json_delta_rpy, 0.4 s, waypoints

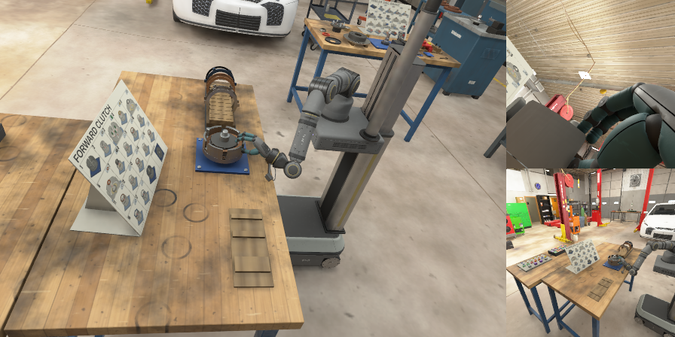R 517 296 950, 84 -42 -36, 31 -18 93, 24, tips 13 20 103, 20 56 105, 6 57 105. Base. Camera 687 1273 1660, -19 -75 -63, -98 10 17

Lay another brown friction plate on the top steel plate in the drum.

{"arm": {"position": {"x": -6.7, "y": 3.4, "z": -0.9}, "grip": 0.31, "thumb": {"thumb_x": 0.0, "thumb_y": 0.1, "thumb_z": 1.2}, "index": {"index_x": -0.2, "index_y": 0.8, "index_z": 0.9}, "middle": {"middle_x": -0.1, "middle_y": 0.1, "middle_z": -0.1}}}
